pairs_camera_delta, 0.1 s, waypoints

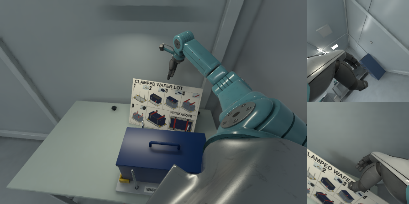R 93 -149 753, -25 83 50, 26 -44 86, 50, tips 15 14 125, 21 79 126, 4 79 125. L -525 280 220, -59 34 74, 65 74 18, 52, tips 15 -13 124, 21 -81 126, 4 -80 125. Base. Head -50 42. Camera 1427, 0 -74 -67

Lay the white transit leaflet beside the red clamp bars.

R: position x=-2 y=+4 z=+4 rotation rx=+0.2 ry=+0.0 rz=+0.0 grip=-1 thumb thumb_x=+0 thumb_y=+1 thumb_z=+0 index index_x=+0 index_y=+1 index_z=+0 middle middle_x=+0 middle_y=+0 middle_z=+0 | L: position x=+0 y=+0 z=+0 rotation rx=-0.4 ry=+0.2 rz=+0.6 grip=+1 thumb thumb_x=+0 thumb_y=+0 thumb_z=+0 index index_x=+0 index_y=-1 index_z=+0 middle middle_x=+0 middle_y=+0 middle_z=+0 | base forward=+0 left=+0 turn_left=+0.0 | head pan=+0.6 tilt=+0.0
